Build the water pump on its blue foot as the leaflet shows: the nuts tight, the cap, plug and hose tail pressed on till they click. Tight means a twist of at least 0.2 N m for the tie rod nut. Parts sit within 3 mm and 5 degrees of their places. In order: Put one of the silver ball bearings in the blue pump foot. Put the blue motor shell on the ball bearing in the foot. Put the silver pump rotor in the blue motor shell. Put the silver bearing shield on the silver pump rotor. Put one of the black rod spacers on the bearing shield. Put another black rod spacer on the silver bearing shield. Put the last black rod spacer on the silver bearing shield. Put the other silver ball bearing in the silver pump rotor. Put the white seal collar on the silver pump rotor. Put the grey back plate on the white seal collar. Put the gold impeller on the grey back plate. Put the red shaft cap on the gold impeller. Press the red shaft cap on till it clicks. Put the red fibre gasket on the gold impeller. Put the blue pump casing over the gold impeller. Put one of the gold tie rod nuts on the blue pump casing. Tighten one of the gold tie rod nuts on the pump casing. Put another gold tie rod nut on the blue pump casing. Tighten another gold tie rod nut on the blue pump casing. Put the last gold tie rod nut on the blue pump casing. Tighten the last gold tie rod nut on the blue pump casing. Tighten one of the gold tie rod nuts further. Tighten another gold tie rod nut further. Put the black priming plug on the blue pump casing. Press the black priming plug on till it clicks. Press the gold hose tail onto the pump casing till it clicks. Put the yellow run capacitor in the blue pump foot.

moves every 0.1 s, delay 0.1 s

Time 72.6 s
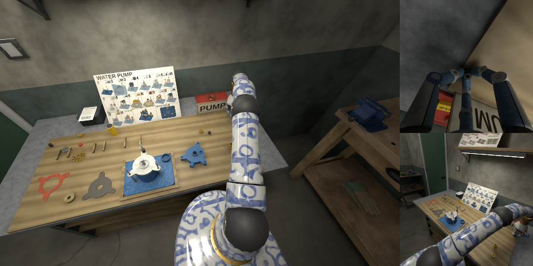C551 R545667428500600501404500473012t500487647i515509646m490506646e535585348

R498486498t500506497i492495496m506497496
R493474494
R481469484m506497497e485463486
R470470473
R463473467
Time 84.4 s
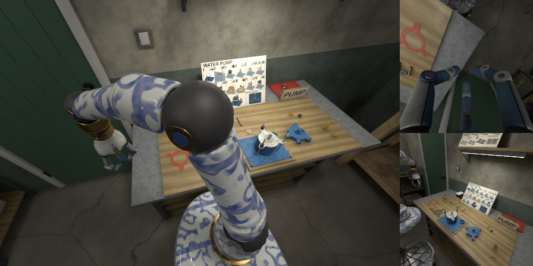C551 R427623323500600499403500475029t500478647i519511647m481512646e497535288

R508512546500502500500
R509515548501502500500
R510516549501502500500
R509517548501502500500
R509519548501502500500
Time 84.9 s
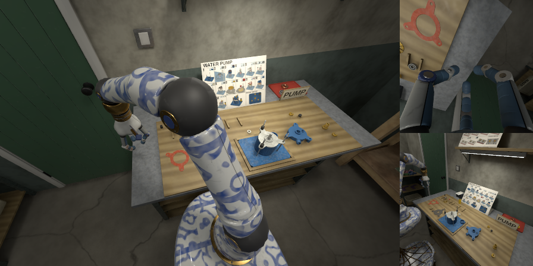C551 R431630348500600499402500479032t500476647i521512647m479512646e493541299

R509520548501503500500
R509520547
R509520547501502500500
R509521547501502500500
R509522547501502500500
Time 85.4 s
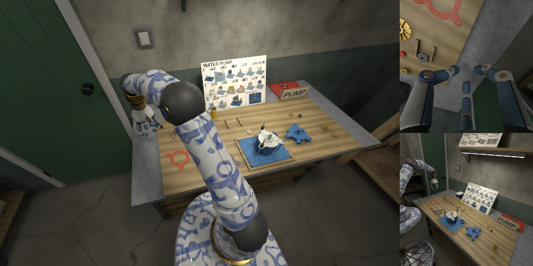C551 R436641374500600499401500483032t500476647i521512647m479512646e488552315

R508523547501502500500
R508524545501503501500
R508525543
R506524535501501500500
R504522526
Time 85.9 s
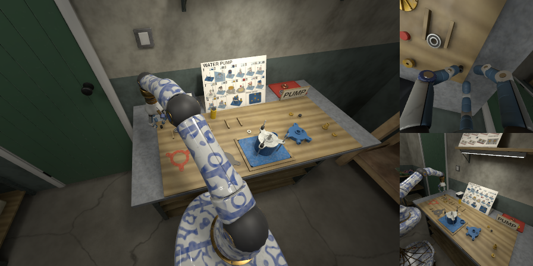C551 R440654398500600499401500487032t500476647i521512647m479512646e486572331

R502513514
hold
hold
hold
hold
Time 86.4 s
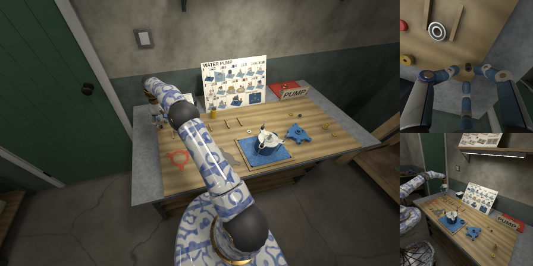C551 R441659403500600500401500487032t500476647i521512647m479512646e485582336

hold
hold
hold
R500499500
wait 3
R498508499500501500500
R496516499
R497518499
R499516500
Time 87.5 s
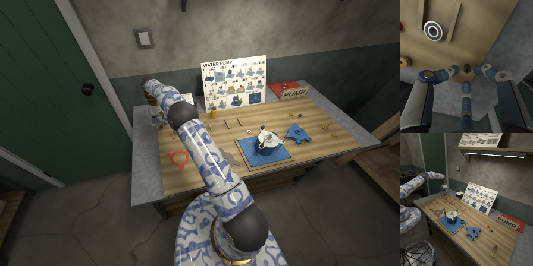C551 R440662403500600500401500488032t500476647i521512647m479512646e484583336

R500509500
hold
hold
R500500500
Rt500503500i497498500m502499500
Rt500506500i495497500m504498500
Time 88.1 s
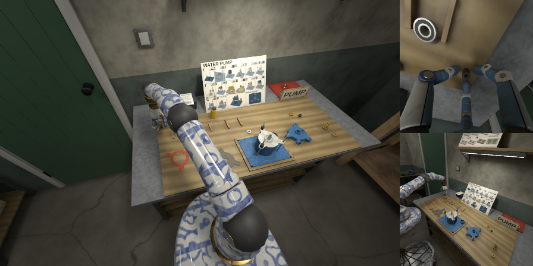C551 R440667403500600500401500488032t500476647i521512647m479512646e484585337

hold
Rt500506500i495497500m504498500
Rt500506500i495497500m504497500
Rt500505500i495497500m504497500
Rt500506500i495497500m504497500
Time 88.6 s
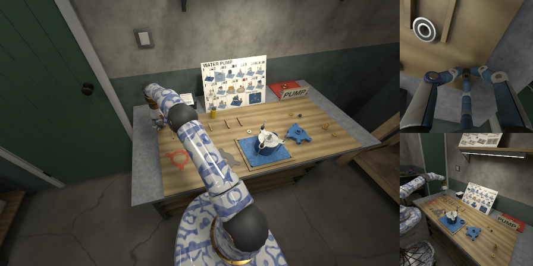C551 R440667403500600500401500488018t500484647i515509647m484510646e484585337

Rt500500499i499499499m504498500
Ri500499499m504498500
Rt500502499i498497499m501500500
Rt500507498i493495497m503498498
Rt500511497i488493495m507496496
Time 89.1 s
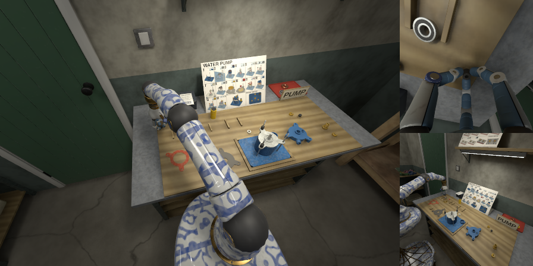C551 R440667403500600500401500488014t500485647i514508647m488507647e484585337

R501498500t500509497i489494495
R504486499
R509474497i491492495m507496496
R523469493
R539470489
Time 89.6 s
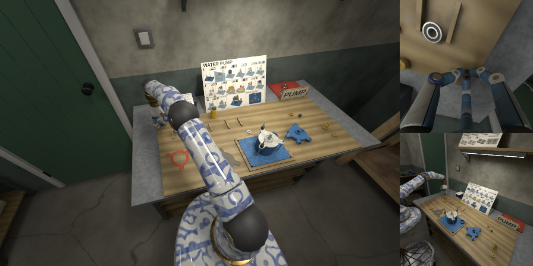C551 R442661402500600500401500488011t500488647i512509648m488507646e485581336

R549473487500501500500
R550478486t500509495i489491493m508495495
R551481486t500510495i488491493m509495495e526464481
R552482486m510494495
R552483485
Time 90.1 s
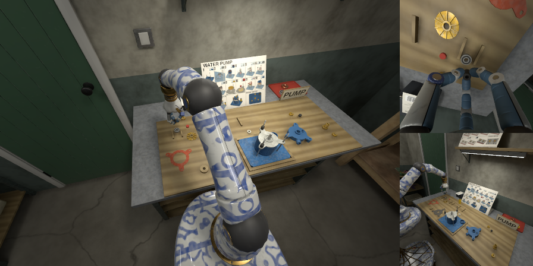C551 R466648396499600501401500488011t500488647i512508647m489507646e500556327

R553484486i488490493
R553485486
R553485485
R553486485
R553487486
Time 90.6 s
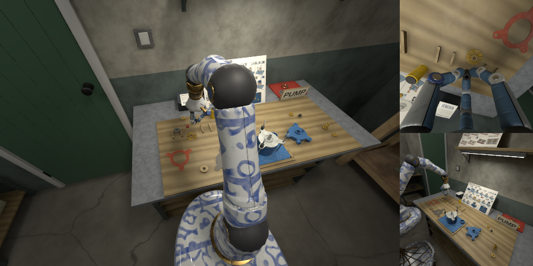C551 R494639388499600501401499488010t500488647i512508647m489506646e514543316

R553487486
R552488485
R552488485
R554488485i489491493m509496495
R553489485500501499500t500507497i491492495m506497497
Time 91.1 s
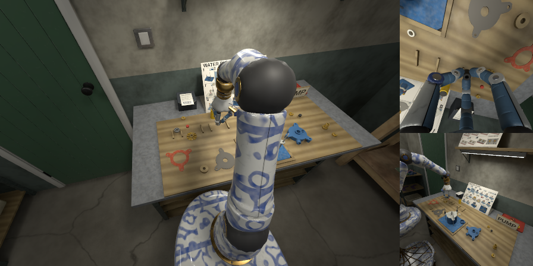C551 R523633380499600501401499488010t500488647i512508647m489506646e525536306

R553490485
R553490485t500508496m507496496
R553490485t500508496
R553490486
R553491485
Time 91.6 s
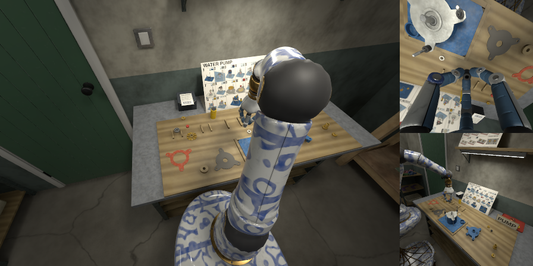C551 R552627373499600501401499489011t500487647i512508648m489507646e532533299

R553492485
R553493485
R554494485
R552495486
R545499487
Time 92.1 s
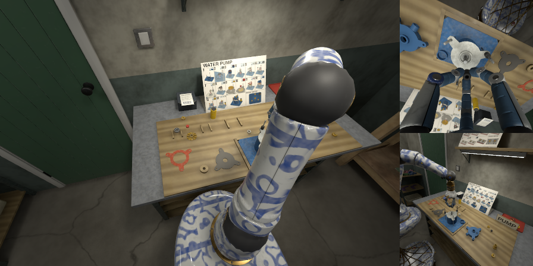C551 R581623365499600501401499489011t500487647i512508648m489507646e540534299

R535503490
R519503494499500499500
R506501498
hold
Rm506497497
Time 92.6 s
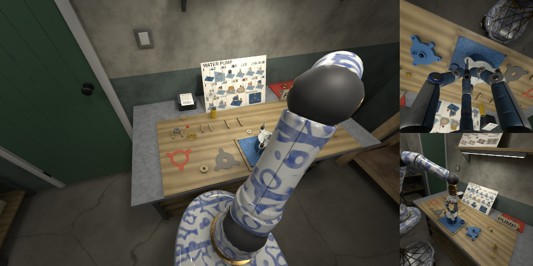C551 R596623360499600500401499489011t500487647i512508648m489507646e546536301

hold
hold
R498505502498500498500
R496509504495500498500
R496511504496500499500
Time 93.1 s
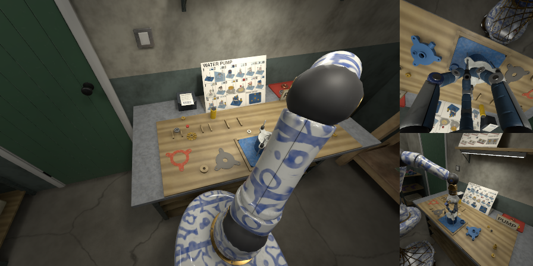C551 R596624361501600499401501489011t500487647i512508648m489507646e546537302

R499510502
R500509500
R500510500
R500515500
R499521500
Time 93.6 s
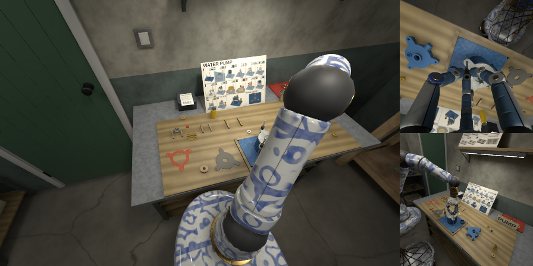C551 R595630362502600495401501489011t500487647i512508648m489507646e546538305

R500524500
R500525500
R500520500
R500515499
R500508499
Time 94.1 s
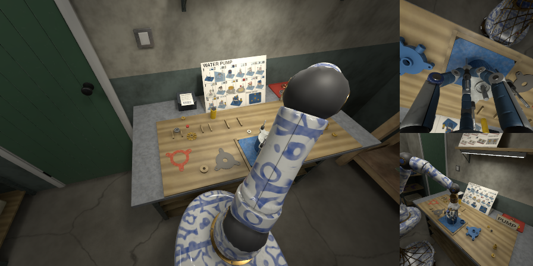C551 R595642362502600495401501489011t500487647i512508648m489507646e548541308

hold
Ri490491494m506496497
hold
Rt500506498i492494496m504497498
Rt500502499i497498498m501499499
Rt500499500i501500500m500501500
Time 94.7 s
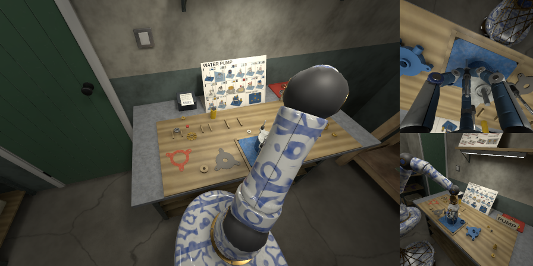C551 R595644361502600496401501489011t500487647i512508648m488507646e549541309

Ri501501500m499501500
Rt500498500i502501500m499501500
Rt500498500i502501500m498501500
Rt500493499i505502499m495503500
Rt500493499i506502499m494503500
